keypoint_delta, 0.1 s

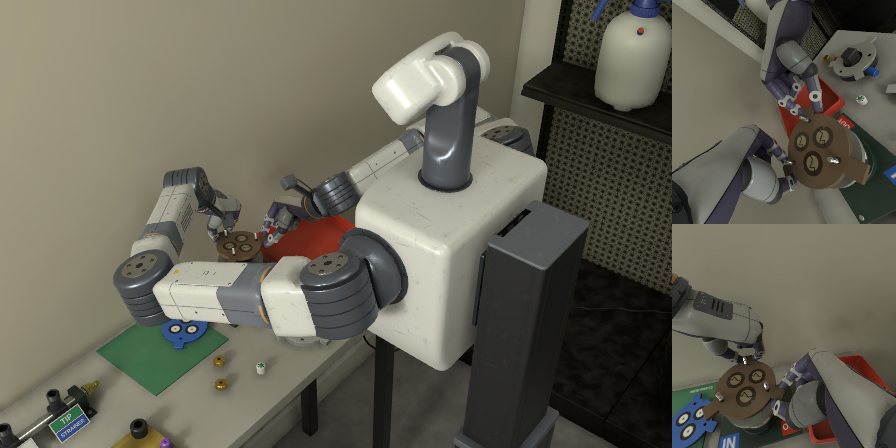R -159 1081 1371, -56 80 -23, -34 3 94, 5, tips 16 32 124, 16 60 125, 7 45 62, -10 42 56, -22 42 51. L -261 1080 1386, -21 97 15, -64 -2 -77, 5, tips 16 -33 124, 17 -61 125, 6 -45 62, -10 -43 55, -22 -42 51. Base. Camera 1227, -1 61 80, 100 1 0

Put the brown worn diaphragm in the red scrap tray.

R500487500498500505502499495t503520493i504480492m500499500r500499501l501500500 L500487500503500504497500496t502478492i501520492m500500500r500500500l500500500
